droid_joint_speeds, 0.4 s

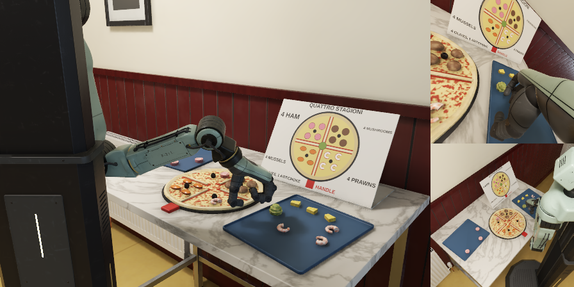R joints 102 2 110 18 -80 -28, 60 -487 906, 1 1 -100, 31 -95 0, 28, tips 22 23 128, 22 89 130, 8 53 89, -13 49 80. Torso joints 730. Base. Camera -917 -423 1390, 96 4 -29, 3 -100 -1

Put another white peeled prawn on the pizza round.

[0.16, 0.42, -0.65, -0.01, 0.23, -0.05, 0.76, 0.000, 0.000, 0.000, 0.000, 0.000, 0.000, 0.000, 0.000, 0.000, 0.000, 0.000, 0.000, 0.000, 0.000, 0.000, 0.000]
